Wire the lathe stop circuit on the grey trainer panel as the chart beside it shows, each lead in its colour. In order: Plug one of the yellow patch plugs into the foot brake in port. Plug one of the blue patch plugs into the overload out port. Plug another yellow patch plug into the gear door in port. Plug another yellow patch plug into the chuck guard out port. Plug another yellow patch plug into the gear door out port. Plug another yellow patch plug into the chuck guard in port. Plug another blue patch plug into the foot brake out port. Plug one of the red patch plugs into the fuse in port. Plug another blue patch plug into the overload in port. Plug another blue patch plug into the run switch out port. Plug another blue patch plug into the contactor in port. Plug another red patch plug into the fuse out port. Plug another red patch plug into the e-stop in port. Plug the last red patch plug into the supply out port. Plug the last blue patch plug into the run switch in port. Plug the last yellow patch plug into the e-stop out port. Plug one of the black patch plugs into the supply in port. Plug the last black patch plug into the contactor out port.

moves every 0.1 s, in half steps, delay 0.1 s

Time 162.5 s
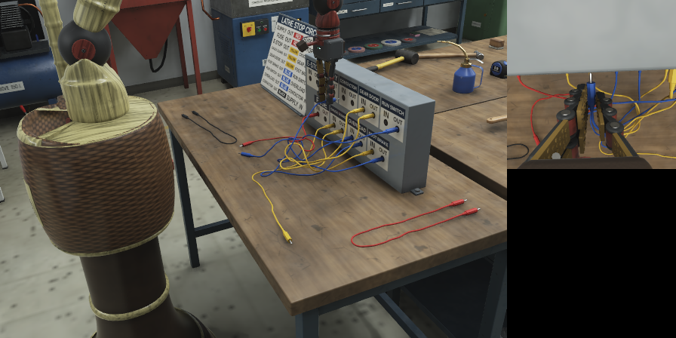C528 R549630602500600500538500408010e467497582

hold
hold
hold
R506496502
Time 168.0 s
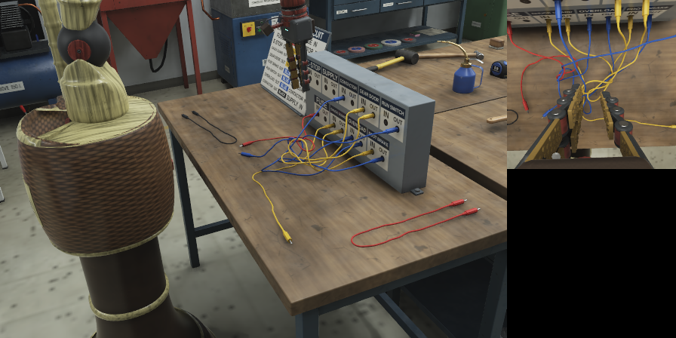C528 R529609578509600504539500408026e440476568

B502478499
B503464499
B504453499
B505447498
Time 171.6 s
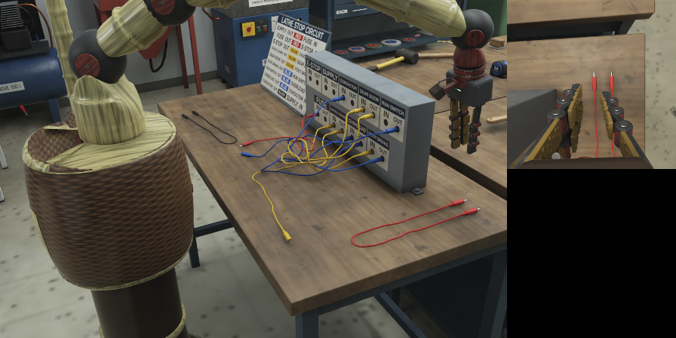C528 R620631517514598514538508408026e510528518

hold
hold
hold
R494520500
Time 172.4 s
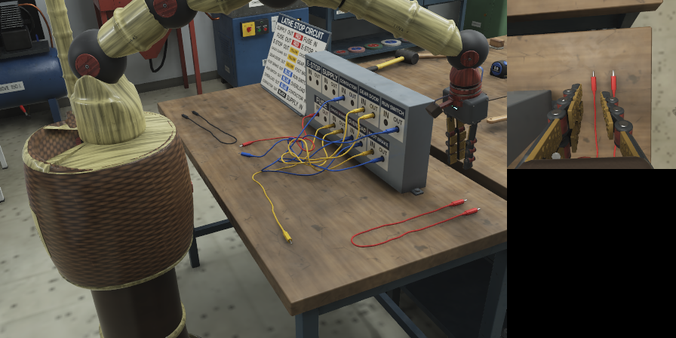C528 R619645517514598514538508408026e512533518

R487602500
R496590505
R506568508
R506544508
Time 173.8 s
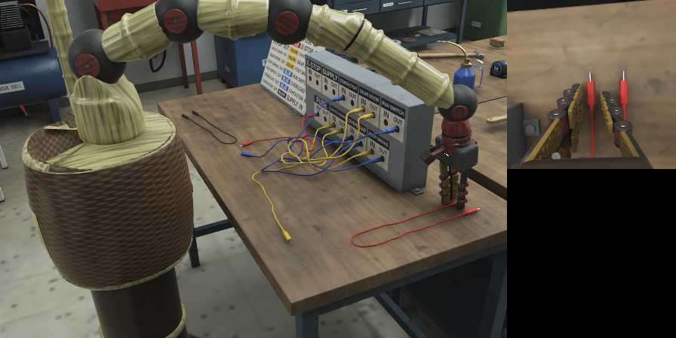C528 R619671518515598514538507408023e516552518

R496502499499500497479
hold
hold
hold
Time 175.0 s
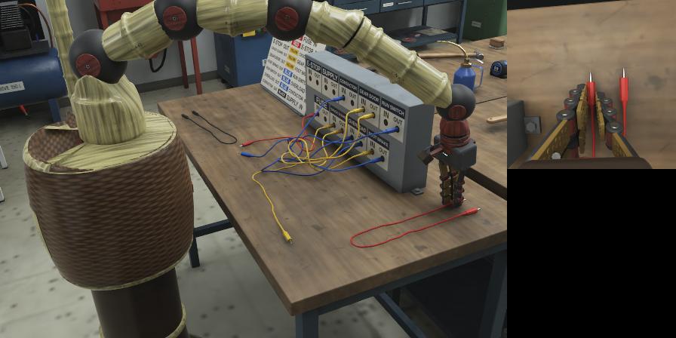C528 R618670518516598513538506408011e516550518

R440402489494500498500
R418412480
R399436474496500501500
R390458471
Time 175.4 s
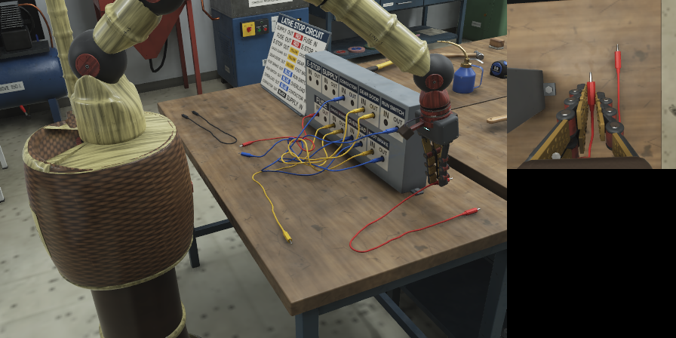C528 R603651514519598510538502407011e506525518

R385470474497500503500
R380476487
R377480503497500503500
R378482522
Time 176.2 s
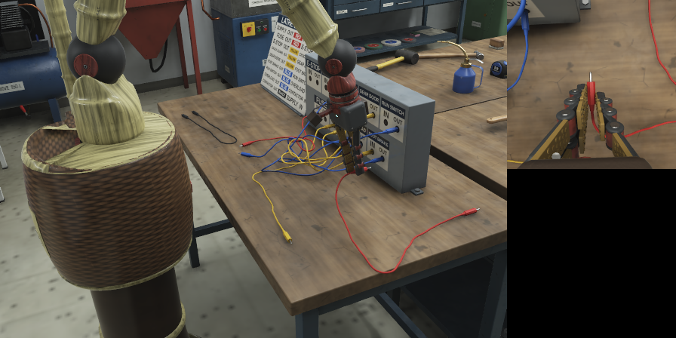C528 R553643519519598507538499407011e477494521

R402494578
R408496586
R414496592
R423496597
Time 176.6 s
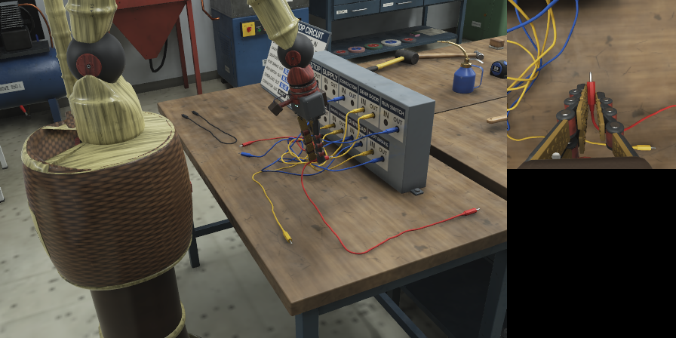C528 R533642537519598506538499407011e465486529

R428498601
R433498605
R438498608
R445498613
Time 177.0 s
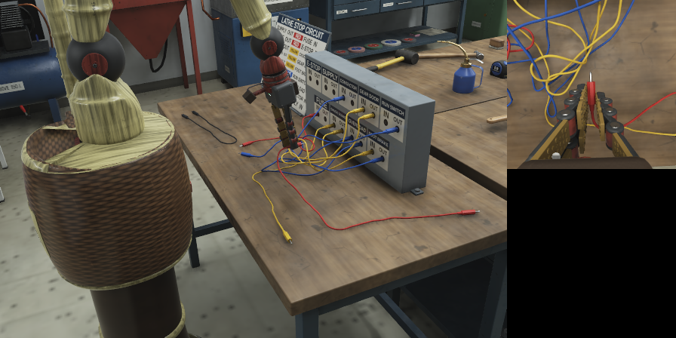C528 R518642559519598506538499407011e458482541

R451500615
R461500618
R468500620
R474502622
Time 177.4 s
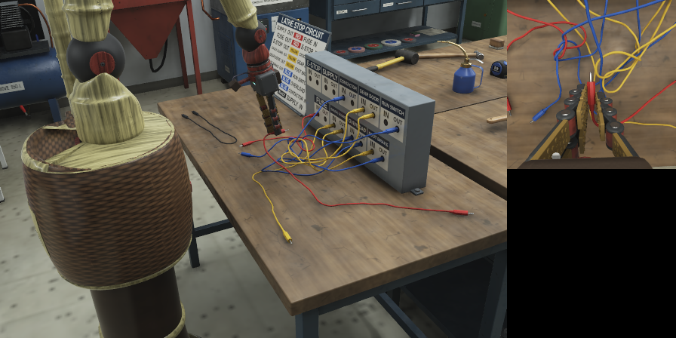C528 R508643584518598506538498407011e453482553

R484504623
R509508616
R540514605
R571522586
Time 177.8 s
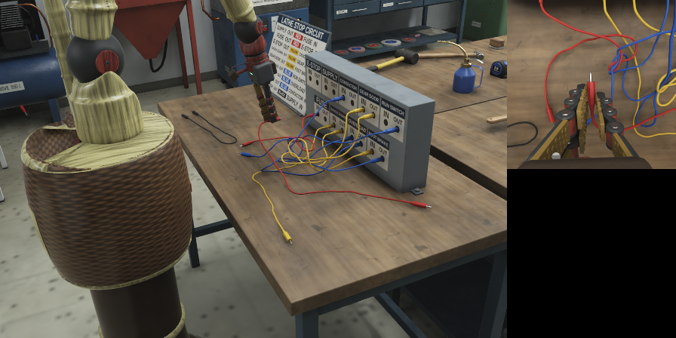C528 R508645610518598506538498407011e452487567

R594528568
R603534552
R598536542
R578532533
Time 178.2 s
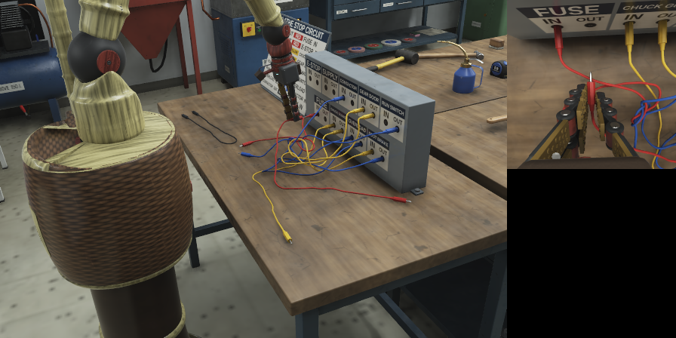C528 R528652624517598506538499407011e465499577

R556524522
R530510510
hold
hold
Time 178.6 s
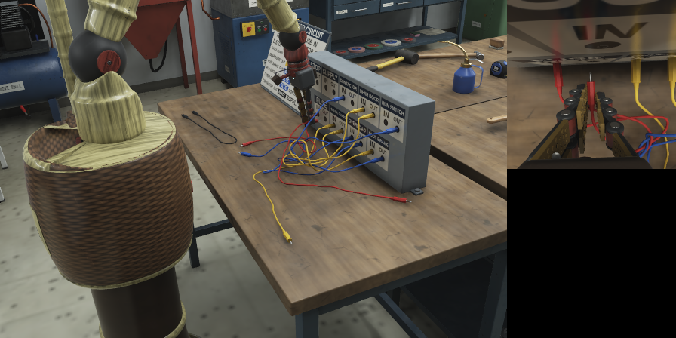C528 R538657628518598507538500407011e473507581

hold
hold
hold
hold
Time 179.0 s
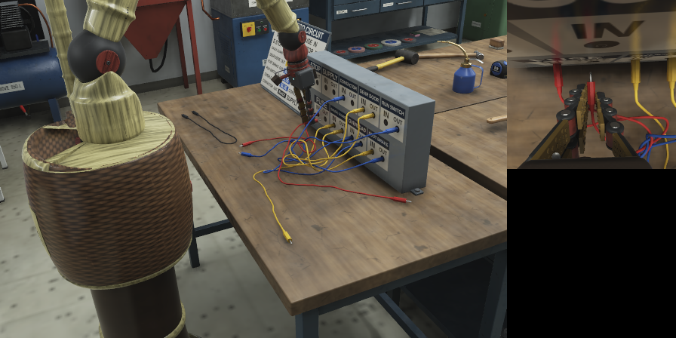C528 R538657628518598507538500407011e473508581

R499496496
R500496494
hold
hold
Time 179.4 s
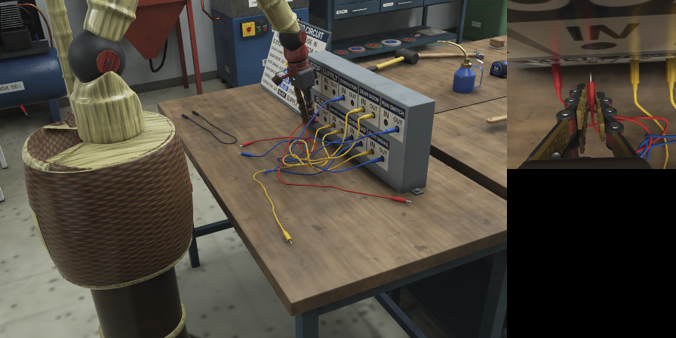C528 R539657628518598507538500407011e473507581

hold
R506494500
R513492500
R515492500
R512494502
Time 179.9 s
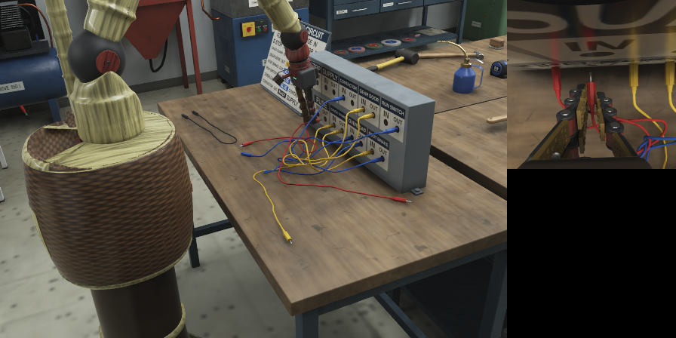C528 R540657628518598507538499407011e474508581

R510496503
R508496502501500498500
R508496501
R510496503
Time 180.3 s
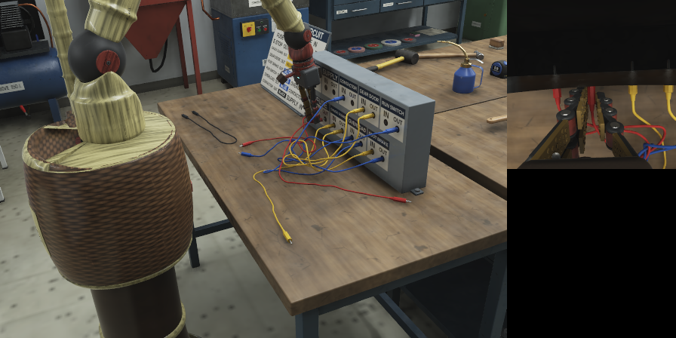C528 R542656629518598507538499407011e475509581

hold
hold
R504494499
hold
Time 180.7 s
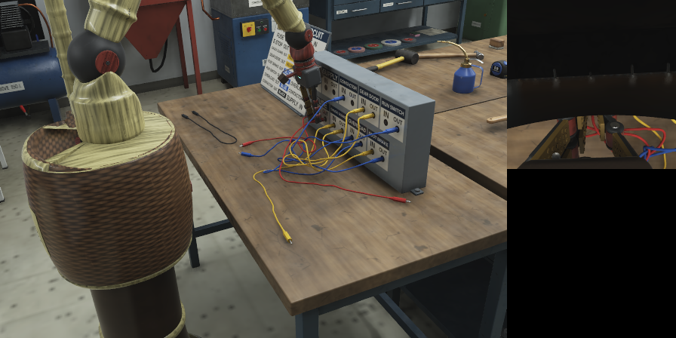C528 R543657629518598507538499407011e476510582

R503494499
R508494502
R515494505503500497500
R521494507
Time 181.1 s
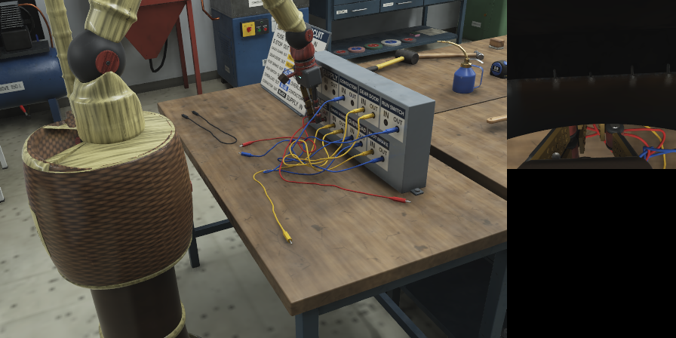C528 R544656629518598506538499407011e476510582

R524492510504500495500
R522492509
hold
R510494503501500496500
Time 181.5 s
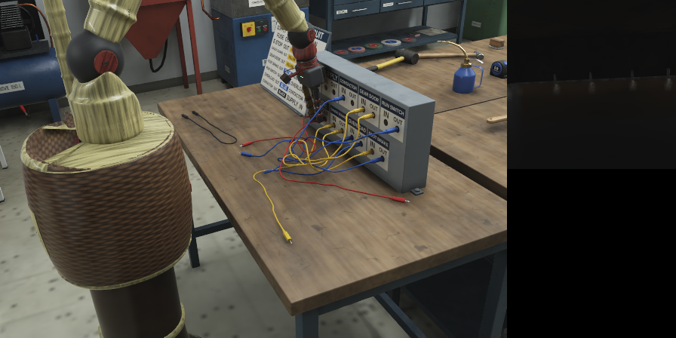C528 R545657630518598507538499407011e477511582

R504494501
R500494500503500499500
R499496497
R499496497
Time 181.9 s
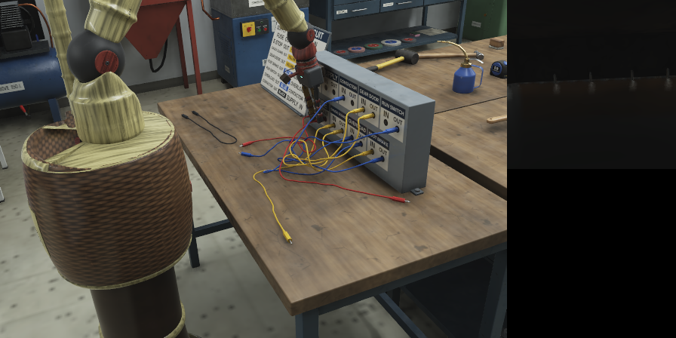C528 R545657630518598507538499407011e477510582

hold
hold
R499496497500500500515
hold
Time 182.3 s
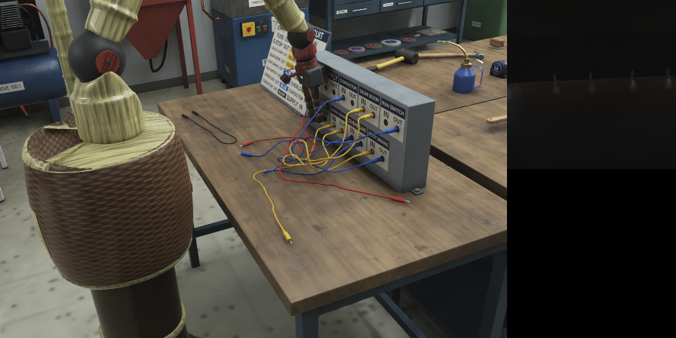C528 R545657630518598507538500407011e476510582

hold
hold
hold
R499496496
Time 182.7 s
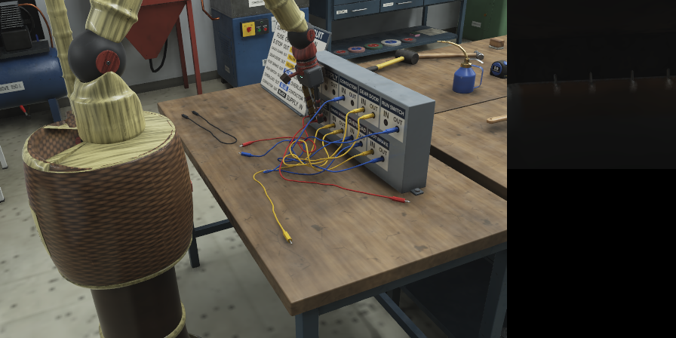C528 R545657630518598507538500407018e476510582

hold
hold
hold
hold
R487474494
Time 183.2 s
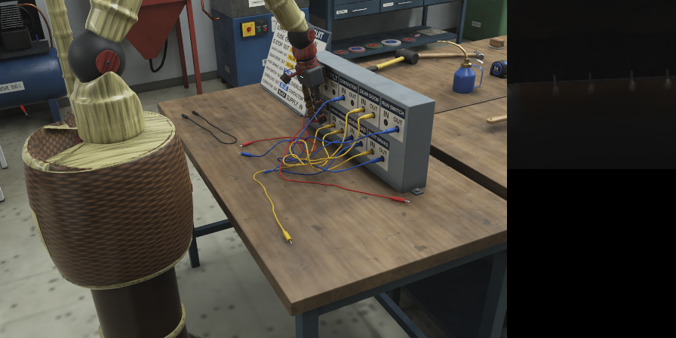C528 R545656630518598507538500407026e476510581

R473450487
R447434475
R423436459499502502500
R421434439498508506500
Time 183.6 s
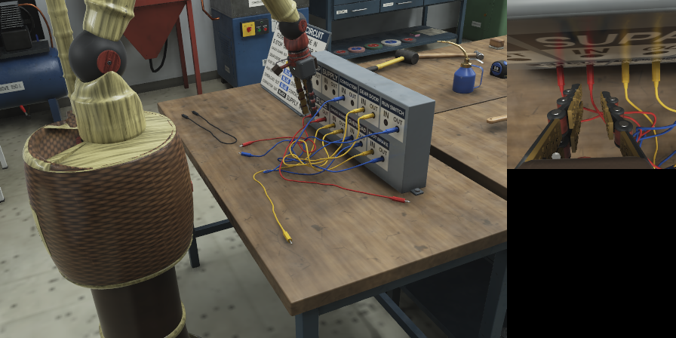C528 R537647626518598507538500407026e470502578

R433436420497514510500
R448440406496520511500
R461444397496524513500
R474450389495528515500
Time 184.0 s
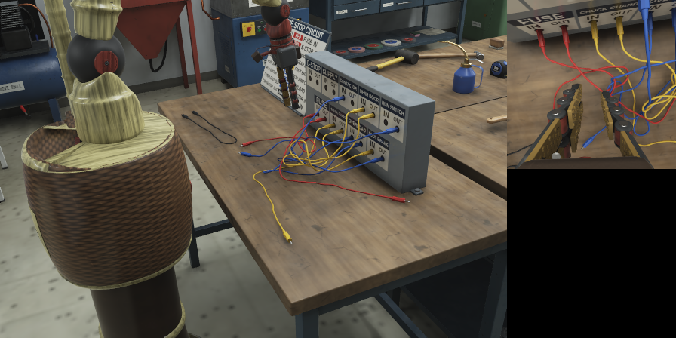C528 R523633609514599504527501404026e458487566

R489458383496532513500
R508472381496536511500
R527484381497538510500
R543496384498538506500
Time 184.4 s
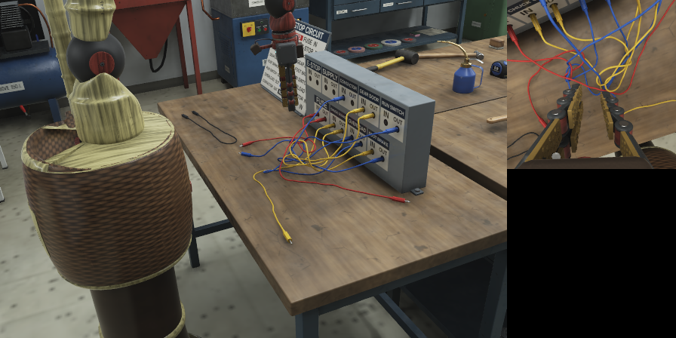C528 R522626584506600501502501400026e454480553

R553504387499538504500
R557508388499538502500
R557508386497538501500
R555508385497540501500
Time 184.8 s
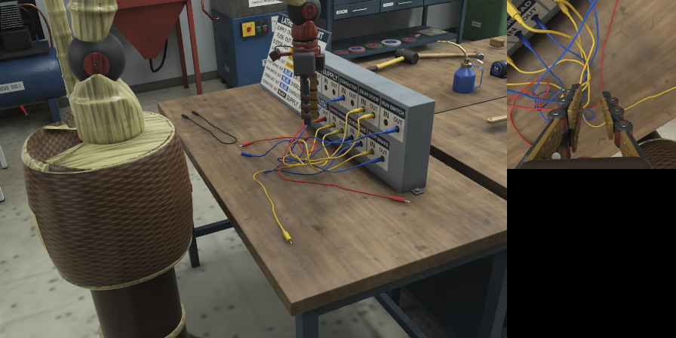C528 R533627560503600501474501403026e460481543

R557508388497540501500
R559508388497538501500
R557508388500538500500
R556508390500538500500
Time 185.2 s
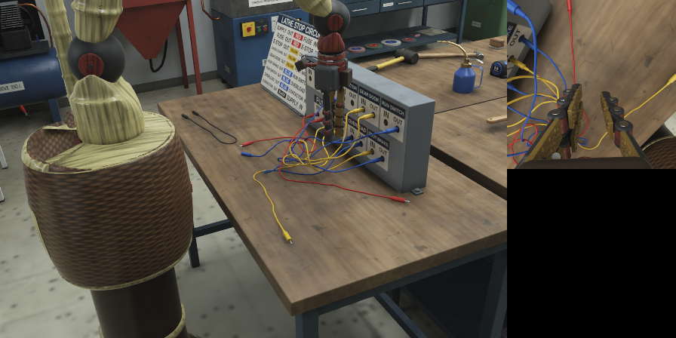C528 R545630536500600500447500415026e469485534

R552506397498536499500
R542504415498530499500
R530504440498522499500
R514500469
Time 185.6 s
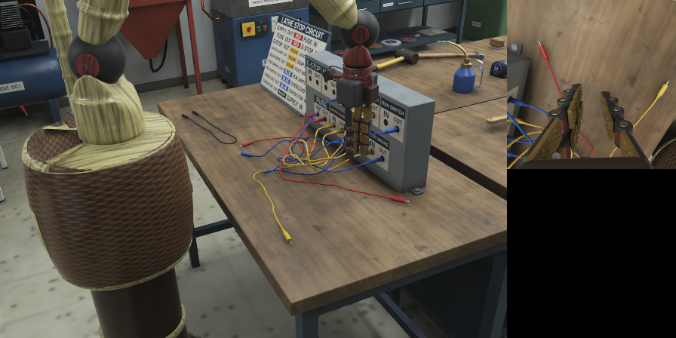C528 R555631516500600501428500430026e477490523

R503498490
hold
hold
hold
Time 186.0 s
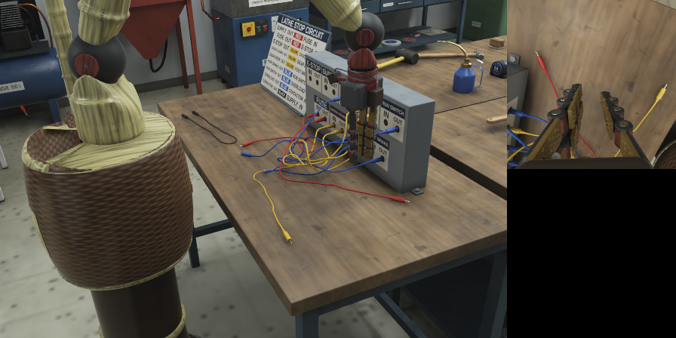C528 R557632513500600500427500432026e479492522

hold
hold
R497496503
hold
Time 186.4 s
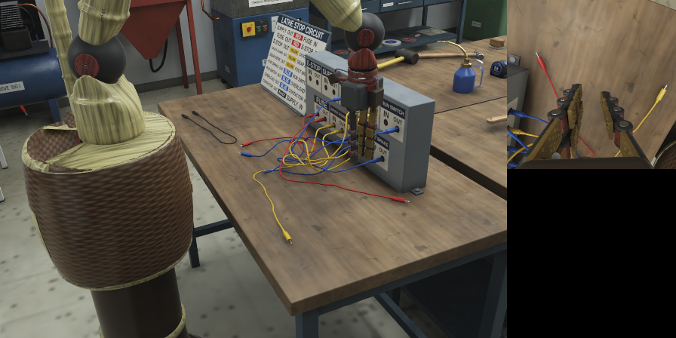C528 R557632513500600500427500432026e479492522

hold
hold
hold
R510512509503496499500
R524532518503490497500
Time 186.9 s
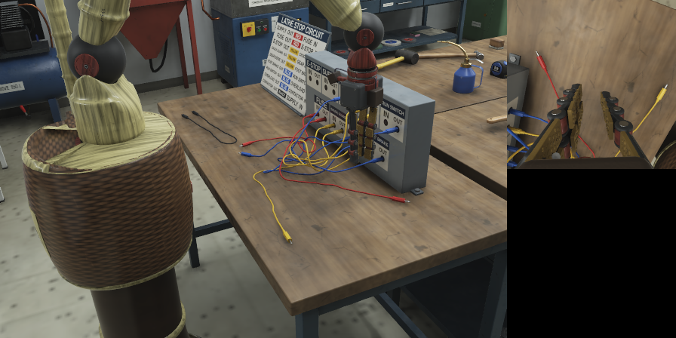C528 R557632513500600500427500432026e479492522

R538554527506484495500
R547570536506478494500
R554578540507476492500
R556580543509476492500
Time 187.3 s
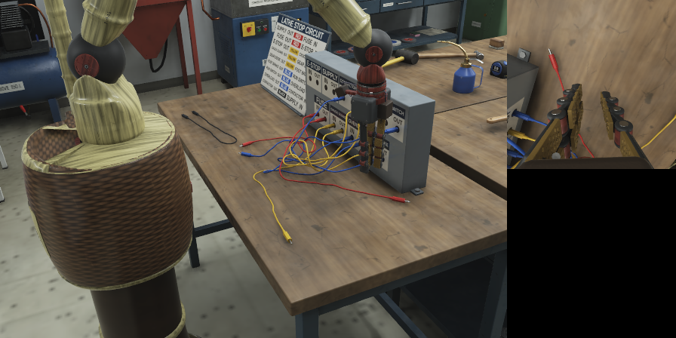C528 R565643519502600504435504424026e488501523

R554580540509476492500
R552578535509478492500
R543568522506486494500
R532554510504494495500
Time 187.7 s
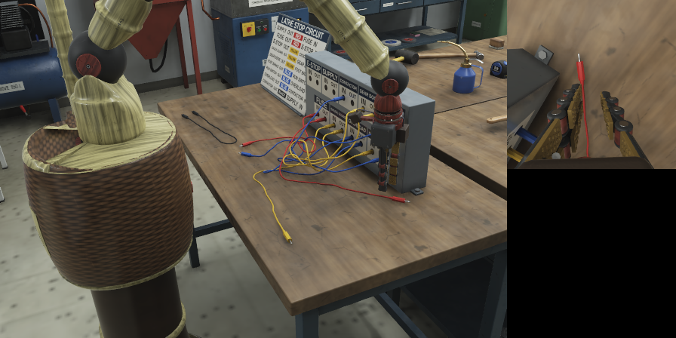C528 R578662527505599510450511414026e500518524

R518536504
R508520502
R499506502
R499502502
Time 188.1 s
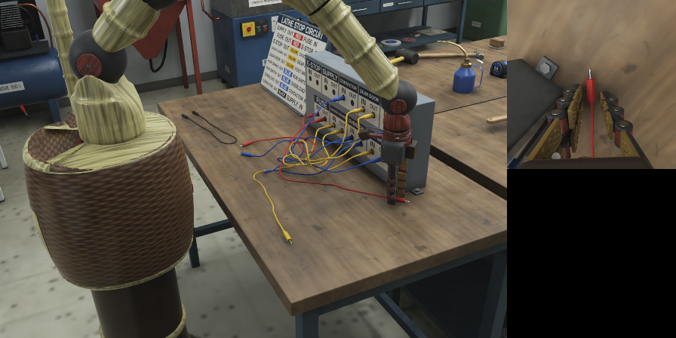C528 R583671528506599512452513413026e505527524

hold
hold
R497500501500500500474
hold
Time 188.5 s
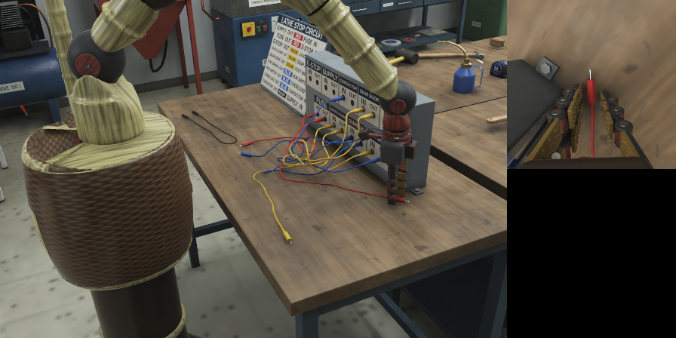C528 R583671528506599512452513413026e505527524

hold
hold
hold
hold
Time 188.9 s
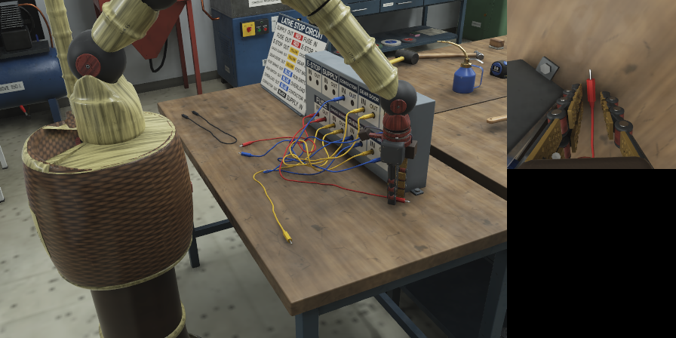C528 R583671528506599512452513413024e505527524

R497498501
hold
hold
hold
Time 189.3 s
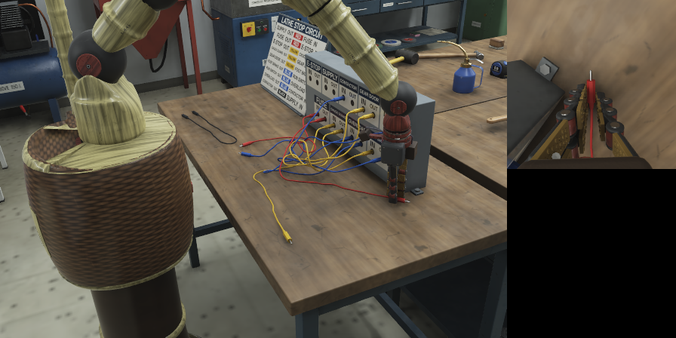C528 R583672528506599512452513413011e505527524

hold
hold
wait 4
R497494503
hold
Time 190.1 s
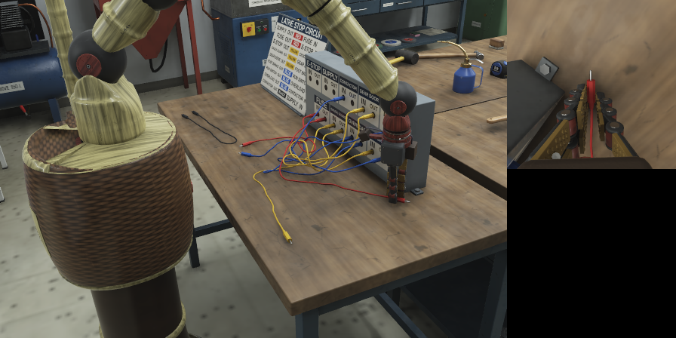C528 R583672528506599512452513413010e505527524

hold
hold
R485476489500498500500
R471454478500496500500
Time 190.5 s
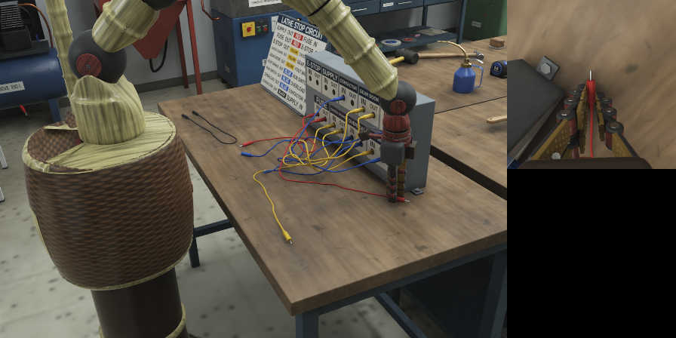C528 R583671528506599512452513413010e505527524

R457428470498490499500
R443414467497484503500
R434404475494478505500
R430402484492474506500
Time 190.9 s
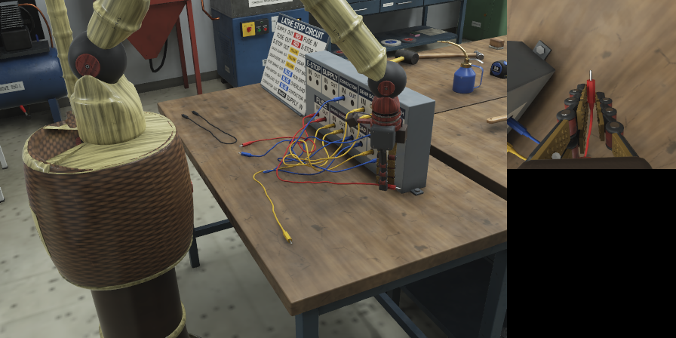C528 R573655522506599511460512409010e497514521

R426402495490470505500
R422404507490466505500
R423416530491464503500
R424428555492464504500
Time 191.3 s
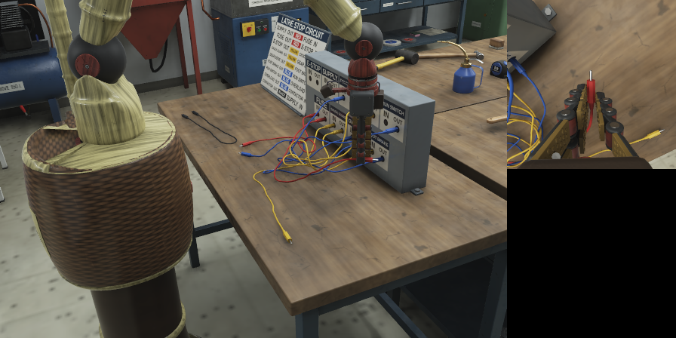C528 R557635522502600505483506402010e481495523

R428448580494466505500
R437466598497466503500
R443478606499468502500
R446480609499470502500
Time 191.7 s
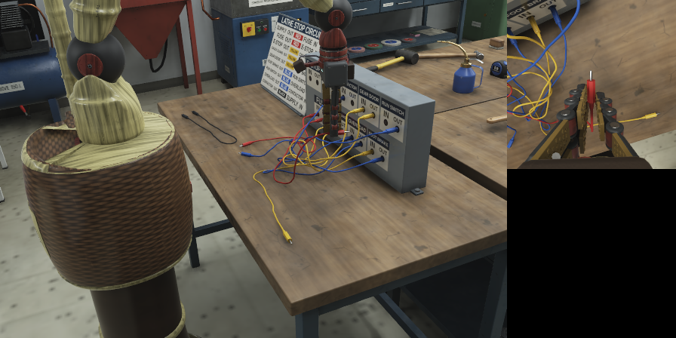C528 R543625540501600501508501400010e468484532

R446482611499472502500
R448482611500476500500
R452486611502480501500
R455490614502482501500
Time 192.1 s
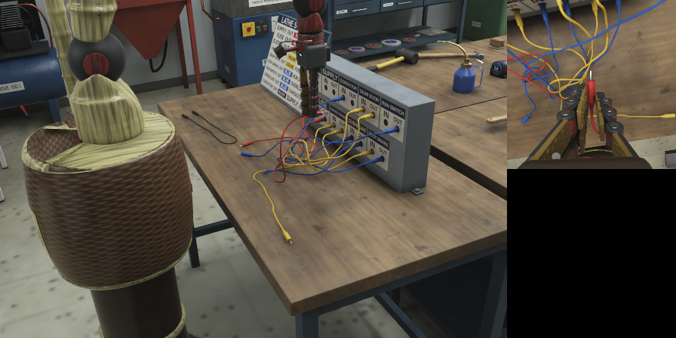C528 R533622564501600500527500404010e459480542

R459492615502486501500
R463492616502488501500
R466496615502492501500
R467500616
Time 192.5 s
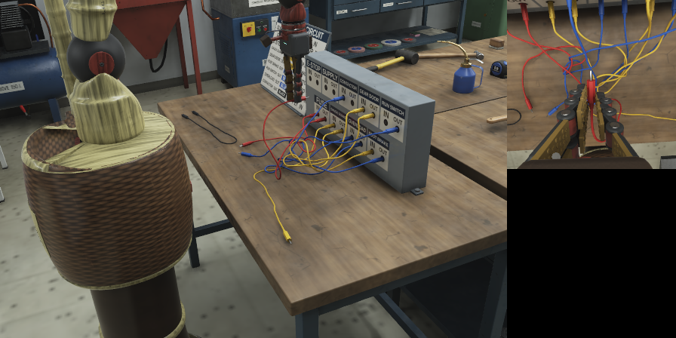C528 R524621589501600499537499407010e455480552

R469502616
R471500617
R471500617504498501500
R473502617
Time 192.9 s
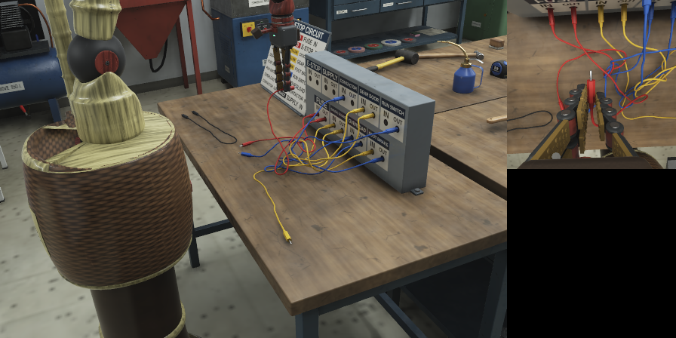C528 R518622615501600499537499407010e455483564

R486506617502500501500
R506512613
R537518600
R559522584
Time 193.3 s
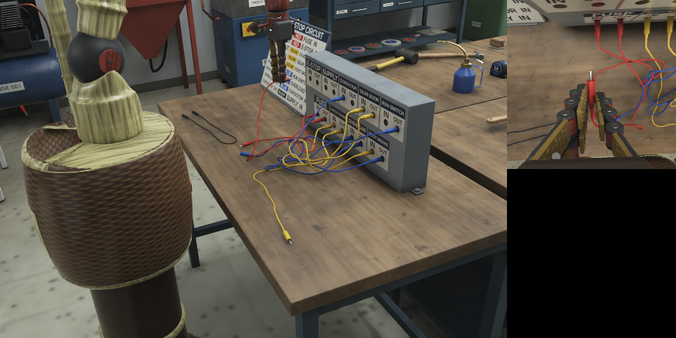C528 R518624640500600499538499407010e457490578

R558522561
R544516539
R523504520
hold
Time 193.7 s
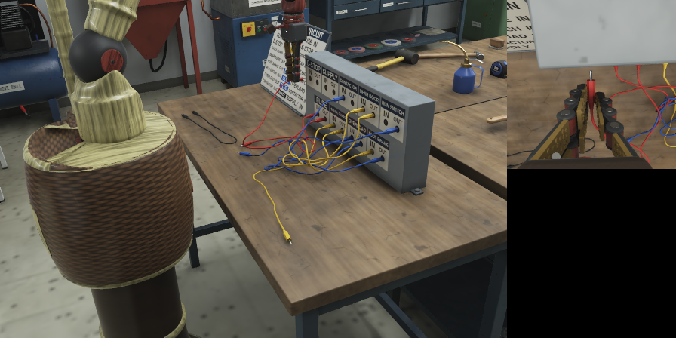C528 R529629652499600499538500407010e466501588

hold
hold
hold
hold
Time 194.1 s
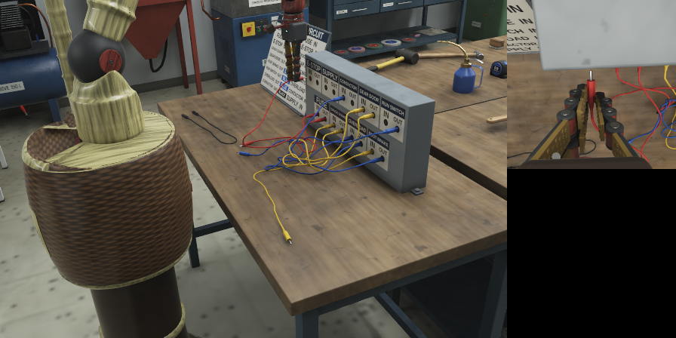C528 R529628652500600500538500407010e466502588

hold
hold
R497494495
R500496494
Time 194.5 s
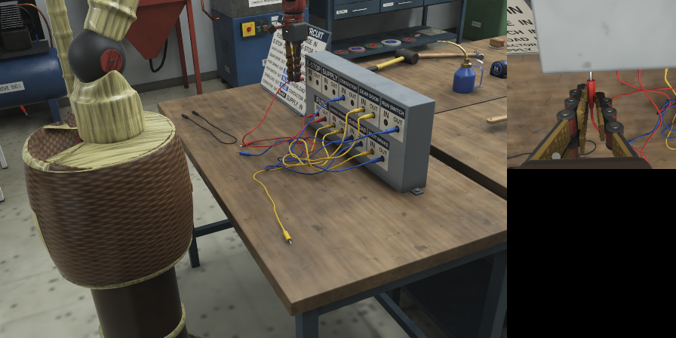C528 R529629652500600500538500407010e466502588

R500496494
hold
hold
R503498499
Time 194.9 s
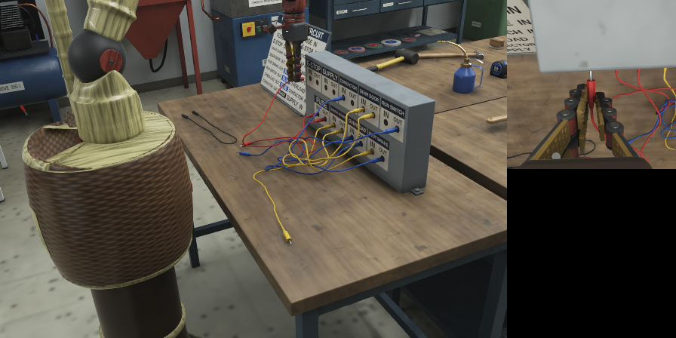C528 R530629652500600500538500407010e466502588

R508500501
R510500501
R510498501
R510496501
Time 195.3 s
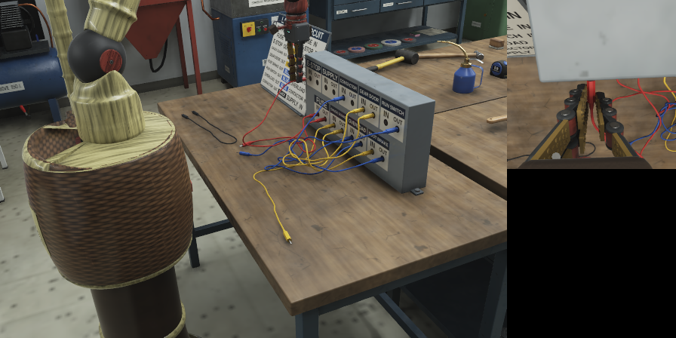C528 R531629652500600500538500407010e468503589

R508496501
R508496501
R510494501
hold
